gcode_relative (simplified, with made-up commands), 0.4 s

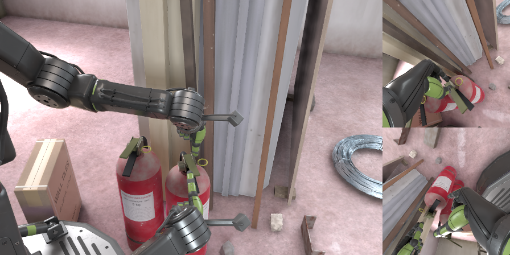R 415 -71 428, 54 84 -8, -3 -7 -100, 69, tips 15 -10 123, 15 104 124, 6 43 74, -10 40 66, -22 39 59. L 499 17 467, -1 1 -100, -69 -73 0, 3, tips 15 -34 124, 16 -60 125, 6 -44 74, -10 -40 66, -21 -39 59. Camera 77 -519 1060, 48 63 -61, 80 -60 1

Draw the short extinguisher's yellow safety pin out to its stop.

T1 G91 G1 X0.0 Y0.0 Z0.0 A0.0 B0.0 C0.0 S69.4
T2 G91 G1 X4.4 Y-4.3 Z-11.7 A0.0 B0.0 C0.0 S3.8
